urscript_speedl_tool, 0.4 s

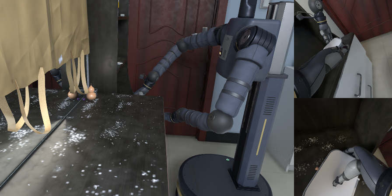R -31 560 1383, 0 85 -53, -80 32 51, 96, tips 15 -12 123, 21 105 124, 4 106 125, -12 106 122, -28 104 102. L 146 615 1219, -16 94 29, 46 33 -82, 18, tips 69 -87 86, 30 -116 117, 5 -124 124, -19 -117 118, -43 -98 103. Camera 621, 2 34 94, 100 -6 0

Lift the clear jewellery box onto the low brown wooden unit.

speedl(in_tool([-0.004, 0.004, 0.008, 0.00, 0.00, 0.00]), a=5) # right
rq_move(21) # right
set_thumb([0.000, 0.000, 0.000]) # right
set_index([0.000, 0.000, 0.000]) # right
set_middle([0.000, 0.000, 0.000]) # right
set_ring([-0.001, 0.003, 0.000]) # right
set_little([0.000, 0.000, 0.000]) # right
speedl(in_tool([-0.002, 0.004, 0.009, 0.00, 0.00, 0.00]), a=5) # left
rq_move(190) # left
set_thumb([0.000, 0.000, 0.000]) # left
set_index([0.000, 0.000, 0.000]) # left
set_middle([0.000, 0.000, 0.000]) # left
set_ring([0.002, 0.003, 0.001]) # left
set_little([0.000, 0.000, 0.000]) # left
